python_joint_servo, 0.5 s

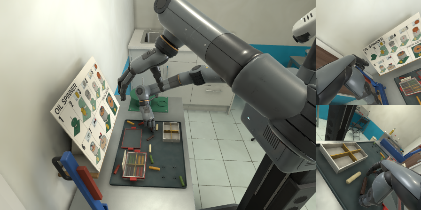R joints 25 64 -46 43 -59 83 49, 453 -461 27, -1 3 -100, -10 99 3, 41, tips 17 7 123, 27 85 125, 6 44 75, -13 40 66. L joints 119 42 -76 79 -92 88 -116, 534 -76 538, 0 0 -100, -100 0 0, 96, tips 17 13 122, 29 -106 123, 6 -107 125, -18 -107 121. Torso joints 757. Camera 592 439 859, -16 -79 -59, -98 18 3
right.servo_j([0.431, 1.109, -0.803, 0.759, -1.031, 1.445, 0.864])
right.gripper.move(0.041)
right.move_thumb(0.017, 0.007, 0.123)
right.move_index(0.027, 0.085, 0.125)
right.move_middle(0.006, 0.044, 0.075)
right.move_ring(-0.013, 0.040, 0.066)
left.servo_j([2.082, 0.727, -1.324, 1.385, -1.605, 1.529, -2.022])
left.gripper.move(0.096)
left.move_thumb(0.017, 0.013, 0.122)
left.move_index(0.029, -0.106, 0.123)
left.move_middle(0.006, -0.107, 0.125)
left.move_ring(-0.018, -0.107, 0.121)
torso.move(0.757)

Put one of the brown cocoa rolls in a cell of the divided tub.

right.servo_j([0.430, 1.110, -0.803, 0.760, -1.031, 1.445, 0.864])
right.gripper.move(0.031)
right.move_thumb(0.017, 0.013, 0.123)
right.move_index(0.027, 0.075, 0.125)
